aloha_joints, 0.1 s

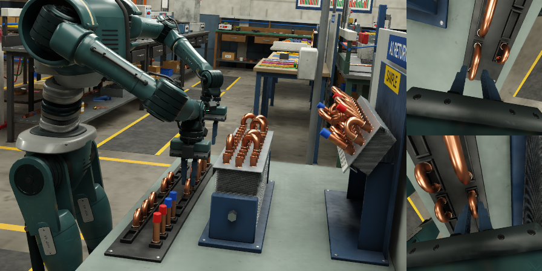R joints 63 4 -101 90 -118 78 1, 338 60 46, 0 0 -100, 100 0 0, 15. L joints 85 79 -117 115 -105 62 -50, 340 374 100, 0 0 -100, -100 0 0, 29. Torso joints 484. Base. Camera 626 -1542 536, -15 97 -21, 98 17 6
[1.490, 1.377, -2.038, 2.007, -1.833, 1.087, -0.869, 0.27, 1.098, 0.074, -1.757, 1.567, -2.057, 1.369, 0.020, 0.14, 0.484, 0.000, 0.000, 0.000]

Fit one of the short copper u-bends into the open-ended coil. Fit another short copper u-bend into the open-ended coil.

[1.490, 1.377, -2.038, 2.007, -1.833, 1.087, -0.869, 0.27, 1.154, 0.085, -1.726, 1.629, -2.006, 1.417, -0.020, 0.00, 0.485, 0.000, 0.000, 0.000]
